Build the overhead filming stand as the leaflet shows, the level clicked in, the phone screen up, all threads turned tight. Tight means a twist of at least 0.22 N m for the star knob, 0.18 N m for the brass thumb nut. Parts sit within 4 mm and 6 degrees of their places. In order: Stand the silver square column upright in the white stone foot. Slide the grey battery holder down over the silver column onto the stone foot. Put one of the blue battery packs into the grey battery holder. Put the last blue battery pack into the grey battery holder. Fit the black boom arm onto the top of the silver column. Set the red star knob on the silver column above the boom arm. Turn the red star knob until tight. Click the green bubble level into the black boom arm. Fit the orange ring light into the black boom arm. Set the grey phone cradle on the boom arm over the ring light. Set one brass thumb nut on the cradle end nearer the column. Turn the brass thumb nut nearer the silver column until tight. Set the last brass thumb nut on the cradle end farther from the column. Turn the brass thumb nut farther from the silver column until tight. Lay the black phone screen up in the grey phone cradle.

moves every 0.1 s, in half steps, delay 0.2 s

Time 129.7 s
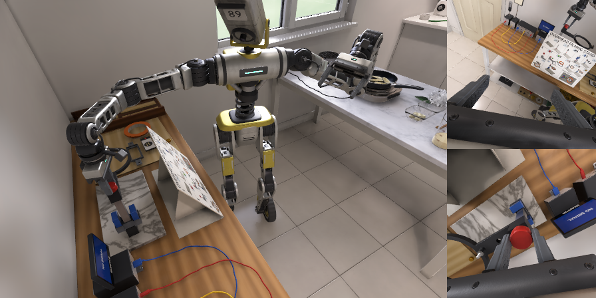C540 R402646381500600500506499400036e406599453 L592602447439559447431492571110e645629512

R500504500502608499500e500496500 Le502500499
R500504500500608500500
R498504501500608500500
R498504501500608500500
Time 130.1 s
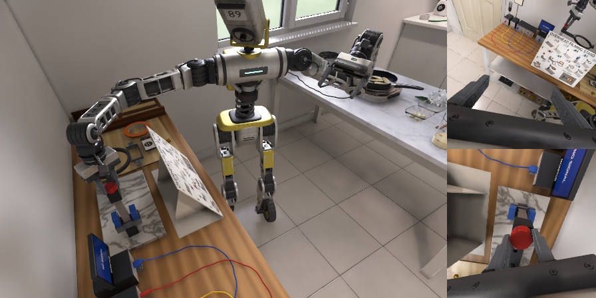C540 R402646381500600500433500426036e406598452 L592602447439559447430492571110e645629512

R497504499500608500500
R497504499501608502500
R499504498501608502500
R498504501501610502500
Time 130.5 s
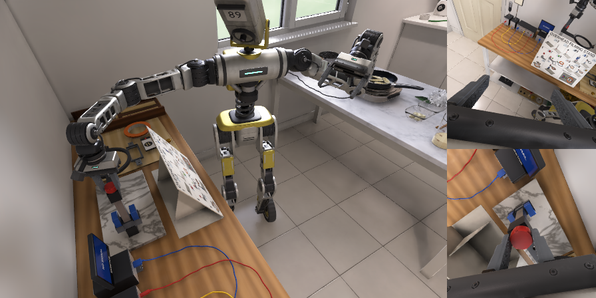C540 R402646381501600500400501495036e406599453 L592602447439559447430492571110e645629512

R498504501500612500500
R496504502500614500500
R496504502500614500500e500494500 Le502500499
R496502502502612499500
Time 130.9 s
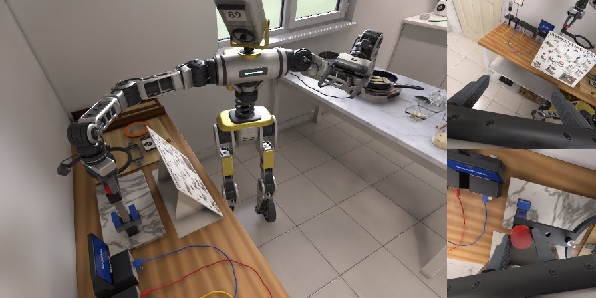C540 R402646381500600500424500565038e406599452 L592602447439559447430492571110e645629512

R494502502500614500500
R496502502500614500500
R497502503500612500500
R496502502502604499500
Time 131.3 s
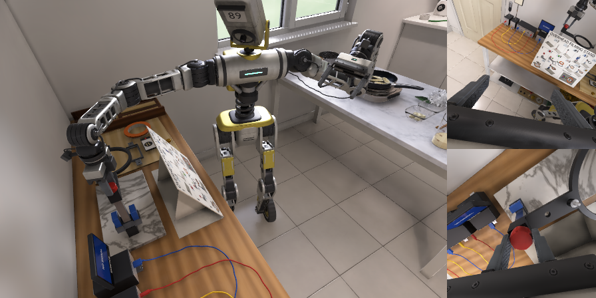C540 R402646380500600500494500600037e406598452 L592602447439559447430492571110e645629512

R496502502502568499500
hold
hold
R501500502500506500500
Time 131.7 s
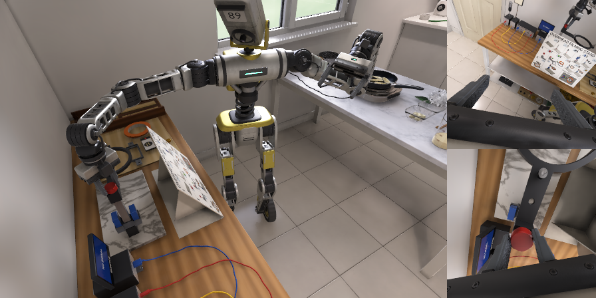C540 R402646380500600500556500583037e406599452 L592602447439559447430492571110e645629512

hold
hold
R501500502500504500511
hold
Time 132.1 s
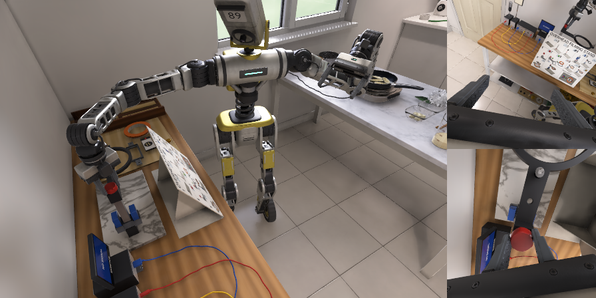C540 R402646381500600500558500581037e406599452 L592602447439559447430492571110e645629512

R500500500
hold
R501500497500494500500
R502500499500460500500
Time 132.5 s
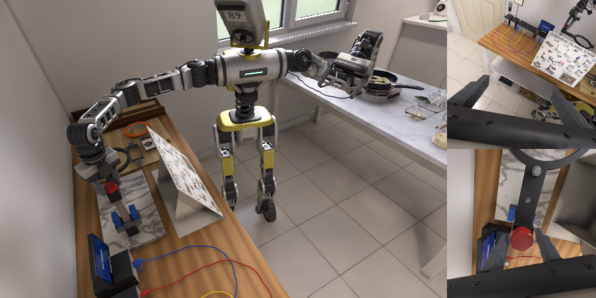C540 R401646381500600500559500581048e406599453 L592602447439559447431492571110e645629512

R500500500500422500500
R498500501500402500500
R500500500500398500500
R500500500500398500500
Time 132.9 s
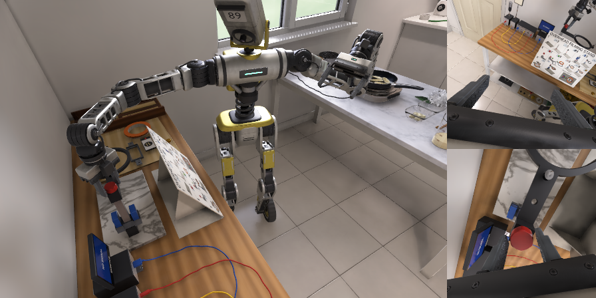C540 R402646381500600500534500594048e406599452 L592602447439559447430492571110e645629512

R500496500500404500500
R500476500500440500500e502488499
R500456500500478500500e504480498
R500450500
